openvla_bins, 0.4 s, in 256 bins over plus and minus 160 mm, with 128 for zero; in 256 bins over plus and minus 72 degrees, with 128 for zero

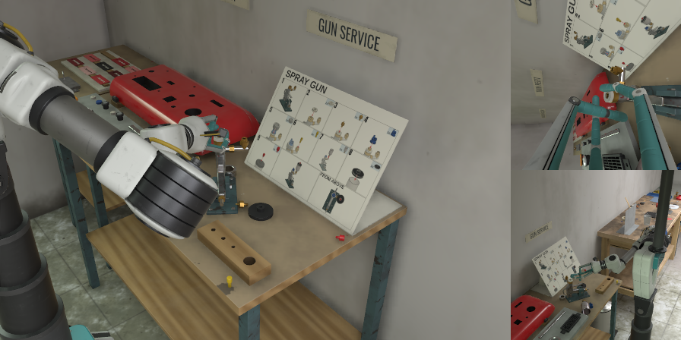R -87 -109 1320, 35 -19 92, -37 87 32, 43, tips 0 54 154, 13 8 200, -13 7 199. Base. Camera 814, 0 -84 -54

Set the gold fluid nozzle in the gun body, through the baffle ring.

136 148 119 133 123 208 63 128 128 128 128 128 128 128 128 128 128 128 128
